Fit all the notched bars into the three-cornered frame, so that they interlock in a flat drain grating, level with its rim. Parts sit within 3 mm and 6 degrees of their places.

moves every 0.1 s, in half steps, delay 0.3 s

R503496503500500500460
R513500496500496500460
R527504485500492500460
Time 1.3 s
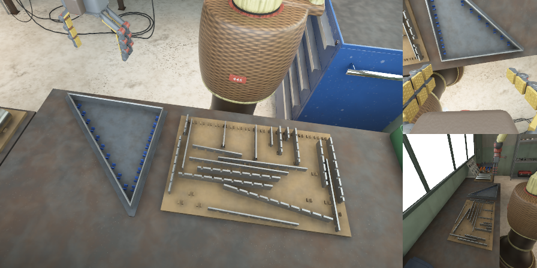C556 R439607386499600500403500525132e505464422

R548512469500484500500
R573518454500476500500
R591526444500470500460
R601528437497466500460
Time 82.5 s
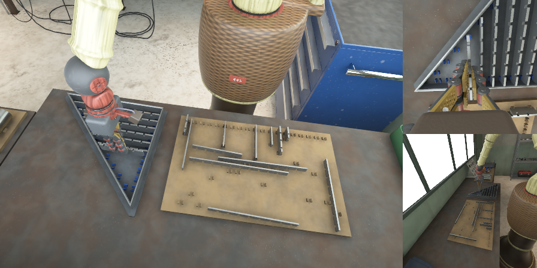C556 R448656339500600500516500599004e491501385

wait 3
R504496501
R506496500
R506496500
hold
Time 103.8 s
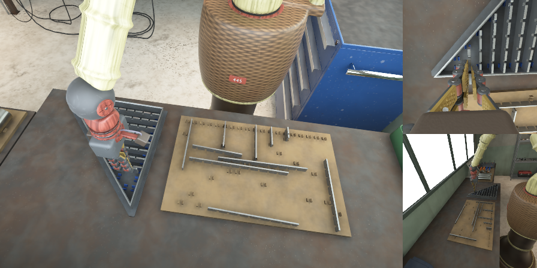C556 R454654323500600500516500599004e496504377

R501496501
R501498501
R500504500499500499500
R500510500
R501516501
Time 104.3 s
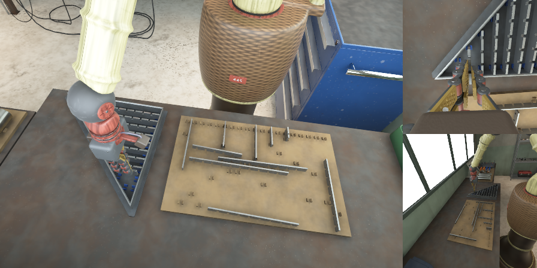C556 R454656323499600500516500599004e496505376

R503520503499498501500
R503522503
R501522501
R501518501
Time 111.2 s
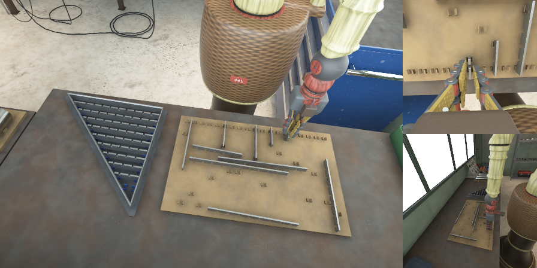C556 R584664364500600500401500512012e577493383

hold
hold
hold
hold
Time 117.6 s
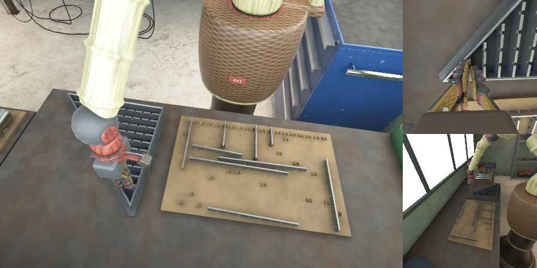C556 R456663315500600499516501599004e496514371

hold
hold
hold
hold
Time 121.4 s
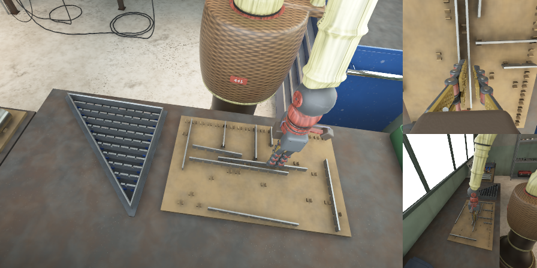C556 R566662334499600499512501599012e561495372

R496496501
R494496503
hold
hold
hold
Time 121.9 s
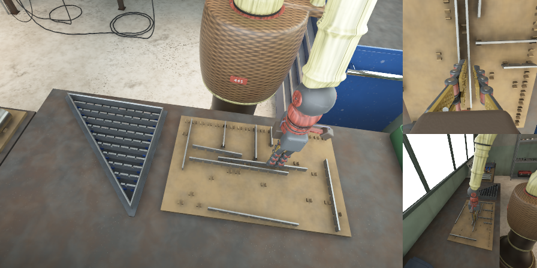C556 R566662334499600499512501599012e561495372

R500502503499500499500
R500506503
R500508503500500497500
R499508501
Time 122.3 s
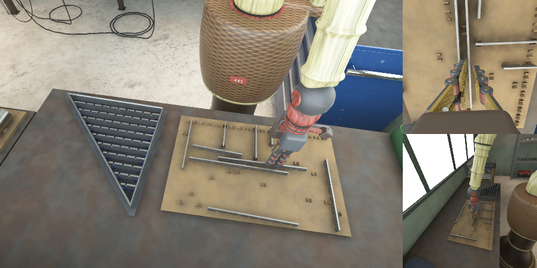C556 R565662335500600499512501599012e561495372

R497510503
R499510504
R499508504
R500504503
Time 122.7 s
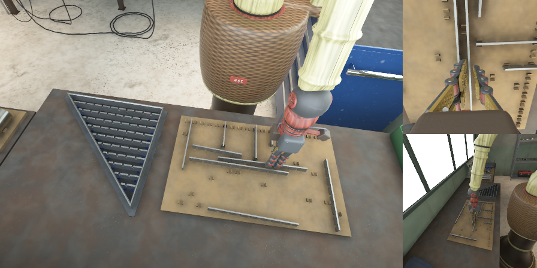C556 R565665334501600499512501599012e561497371

hold
hold
R499496501500500500488
hold
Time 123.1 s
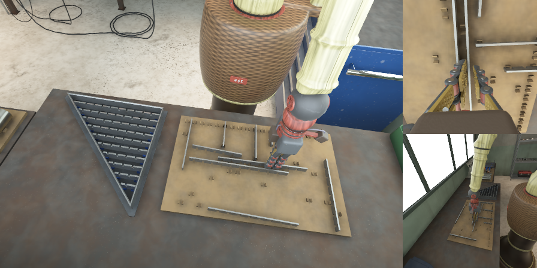C556 R565667335501600499512501599012e561498369

hold
hold
hold
hold
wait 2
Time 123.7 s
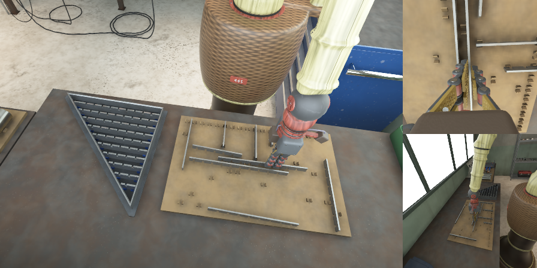C556 R565667335501600499512500599004e561499369

hold
hold
R499486504
R499472504
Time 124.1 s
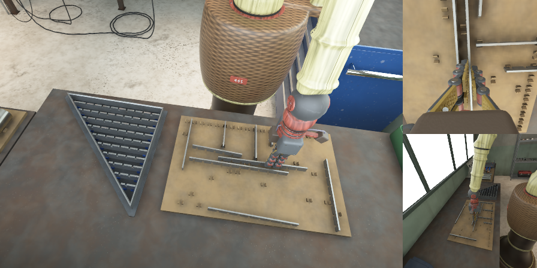C556 R565667335501600499512500599004e561499369

R499462501
R496460504
R483462505
R463466511500496500500
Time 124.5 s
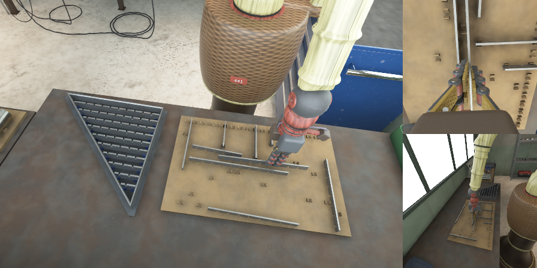C556 R565663335501600499512501599003e560496371

R438474516500488500500
R418482522500478500500
R396490529500464500500
R381494533499454501500
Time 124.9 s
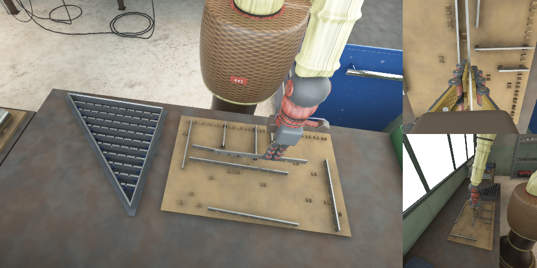C556 R560656336501600499510501600003e557490375

R377496537500448503500
R375496538500444503500
R374496534500440503500
R374496534500438503500
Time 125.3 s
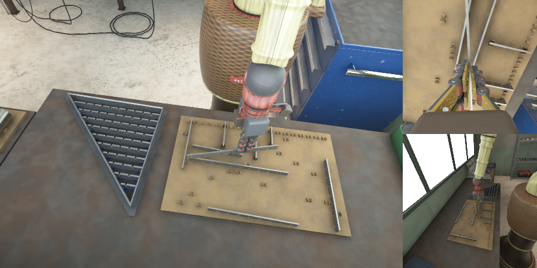C556 R537655342502600499481502598003e543488379

R374498534501436504500
R372498536499438504500
R372496533499438504500
R374496534500440503500
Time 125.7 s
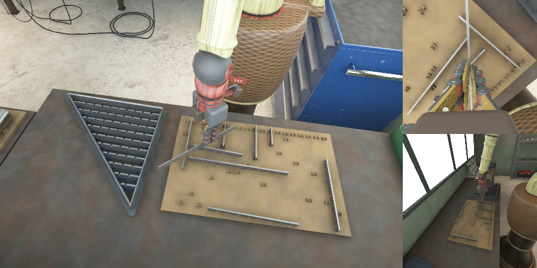C556 R510655349502600499440502580003e525488383

R374498534501444504500
R377498534501450504500
R391498529501458504500
R409498525500468503500
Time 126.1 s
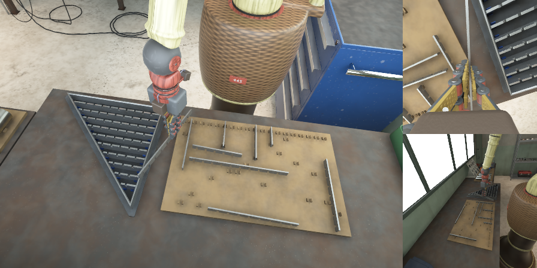C556 R482655355502600499411502546003e509490390

R432500519500480503500
R450500512500490503500
R472506508500496503500
R484508504
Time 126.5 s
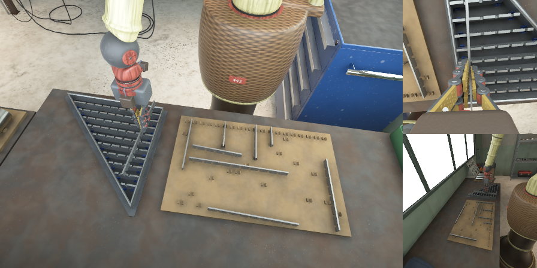C556 R459656361501600499402501519003e496493395

R496506501
hold
hold
hold
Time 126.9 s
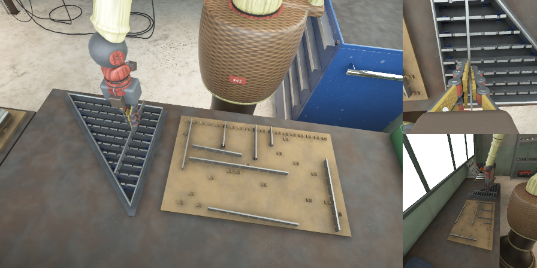C556 R453657363500600500401500516003e492496396

hold
hold
R506494500
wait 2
R503496503
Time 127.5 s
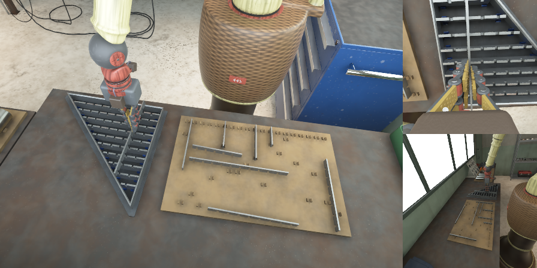C556 R453658362500600500401500516003e491496396

hold
R503498503
R503504500
R503510500
R501512501
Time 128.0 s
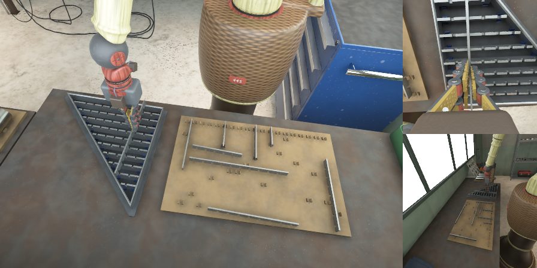C556 R454658362500600500401500516003e492496396

R501510501
R501508501
R503508500
R504508501
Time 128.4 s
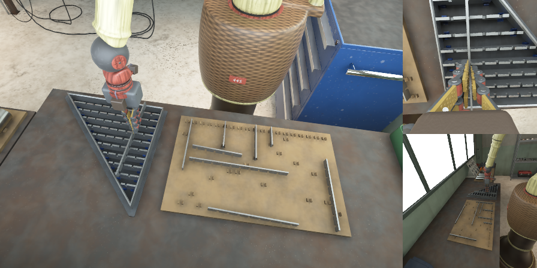C556 R454660362500600500401500516003e491498395

R503504503
R501500501
hold
hold
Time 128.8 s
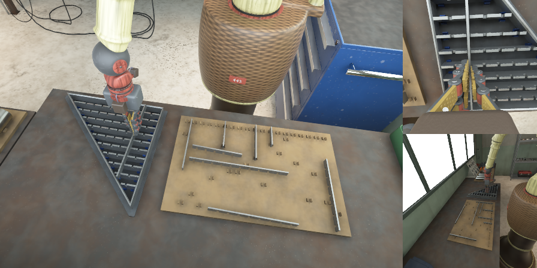C556 R454663362500600500401500516003e490500394

hold
R501496501501500501510
R503496500501500501506
hold
R501496501
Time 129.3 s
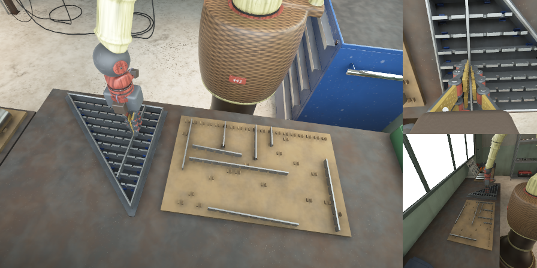C556 R453664362500600500401500516003e490501394

hold
hold
hold
hold
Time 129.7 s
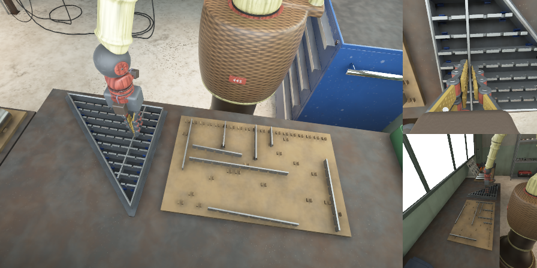C556 R454664362499600500401499516011e490501394

R508482500
R517468497
R533464490500506500500
R557472484500516500500
R582480472500532500500
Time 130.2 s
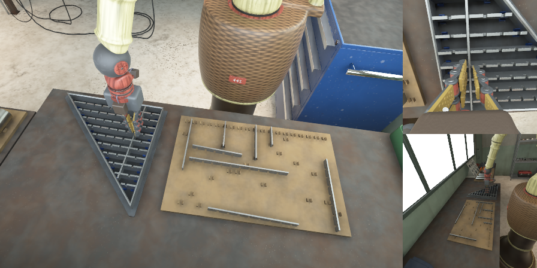C556 R454663362499600500401499516012e490500394

R601486466500548500500
R614492461500562500500
R621496460499572499500
R621498460499576499500
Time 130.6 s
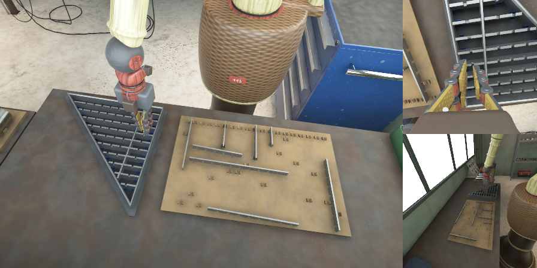C556 R465657358499600500404499529012e499494392

R622498462499580499500
R623498460499580499500
R622496459499580499500
R619498459497576497500
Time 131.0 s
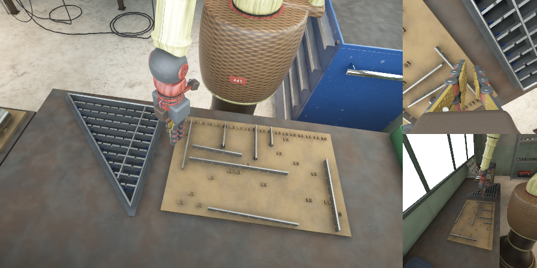C556 R490656349499600500430499572012e513491385

R616500461497568497500
R604504466497554497500
R585506470499540499500
R561510479500524497500
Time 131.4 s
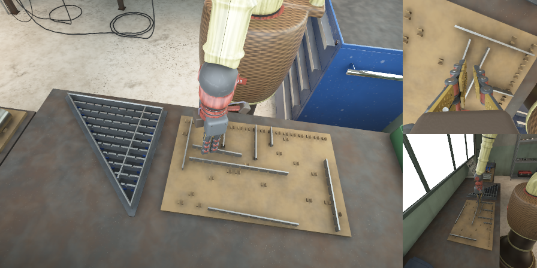C556 R517656340499600500482500598012e530490379

R541514485499512496500
R521518493
R508518500499502499500
hold
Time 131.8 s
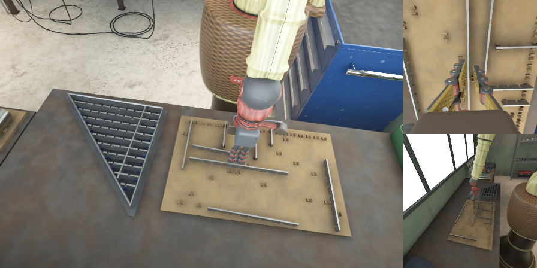C556 R536658334499600500513500599012e542492375

R499500501
hold
hold
hold
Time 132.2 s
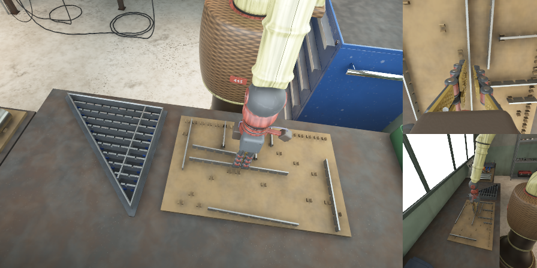C556 R539662333500600499515501599012e544495372

hold
R497498503
R496498504
hold
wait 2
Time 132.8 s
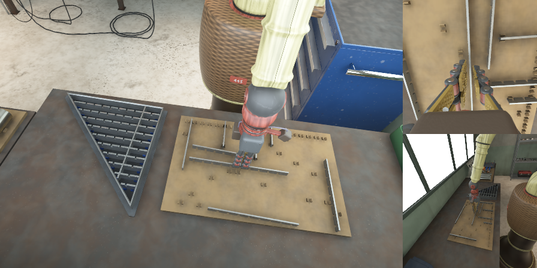C556 R539662333500600499515501599012e543496372

R499506501
R497514503
R497516503
R499510501
R499506501
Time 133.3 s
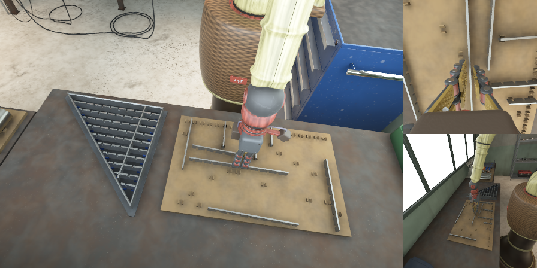C556 R539663333500600499515501599012e543496372

R499504504
hold
R499498501
R499498501500498500488
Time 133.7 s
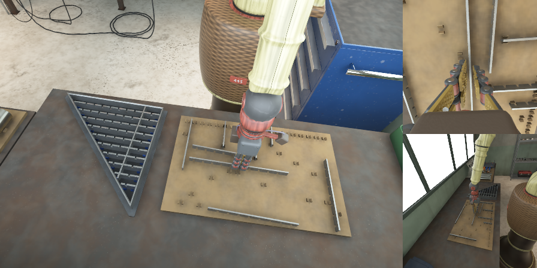C556 R539666333500600499515501599012e543499370

hold
hold
hold
hold
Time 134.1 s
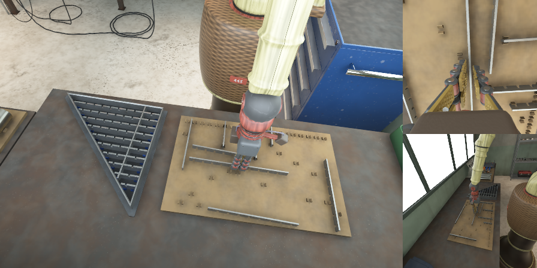C556 R538667333500600499515501599012e543499370

hold
hold
R499496501
hold
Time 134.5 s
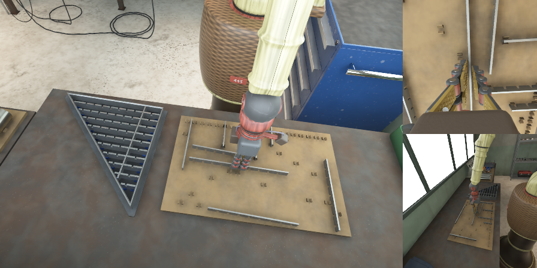C556 R538667333500600499514501599005e543499370

hold
hold
hold
R500484503
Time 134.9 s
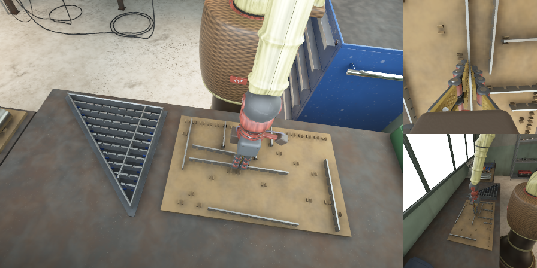C556 R538667333500600499514501599004e543499370

R500472503
R499462501
R496458504
R483460505500498500500
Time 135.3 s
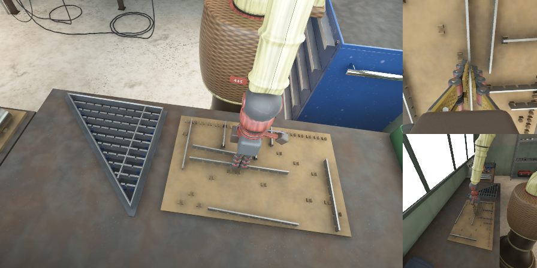C556 R539665333500600499514501599003e543499370

R463468508499494499500
R442478515500480500500
R422484520500466500500
R401488525500448500500
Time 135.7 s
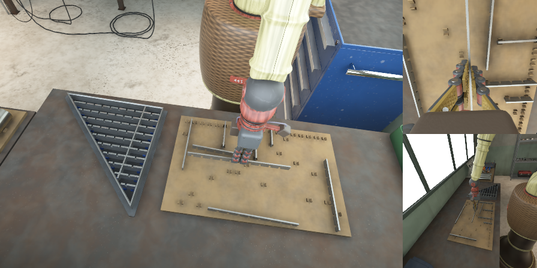C556 R536657333500600499513501599003e542492375

R387492530500432500500
R381496530500422503500
R384498530500418503500
R385498529500418503500
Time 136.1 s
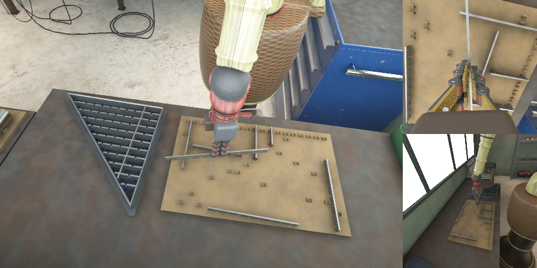C556 R518655337501600499482501598003e532490379

R384496530500418503500
R382496529500420503500
R384498530500424503500
R397498526501438504500
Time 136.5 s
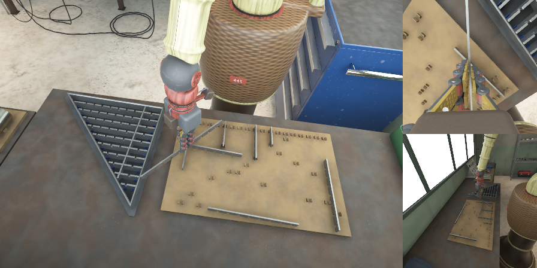C556 R492655343501600499429502571003e516491383

R415498522501454504500
R436500515500472503500
R457502511501484501500
R474506505500492503500
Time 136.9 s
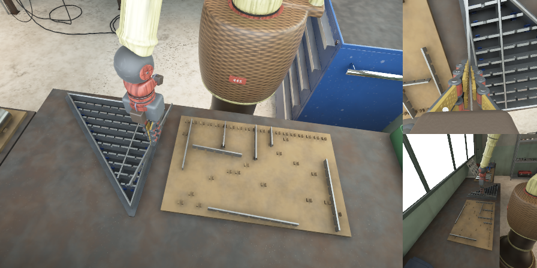C556 R468655349500600499404501527003e502494388

R487508504
R496504501
hold
hold
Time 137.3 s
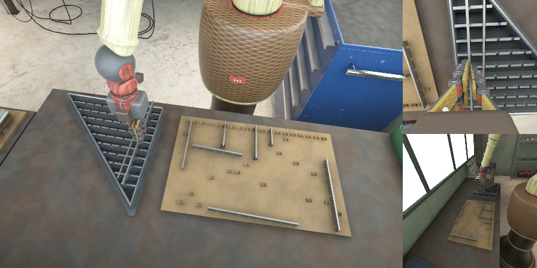C556 R459657351500600499401500516003e496497390

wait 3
R504494501
hold
R504494501
R504496501
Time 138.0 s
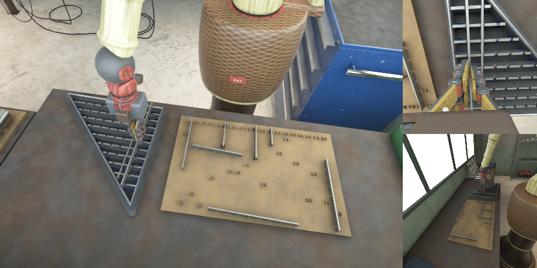C556 R459658351499600499401499516003e496498389

hold
hold
R501502499
R501510499
R503514500501500499500
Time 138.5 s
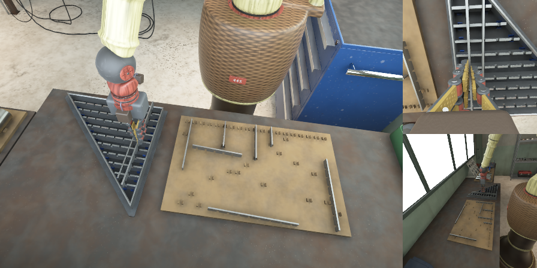C556 R459658351499600499401499516003e496498389

R501512501
R501508501
R503506503499500501500
R503506503
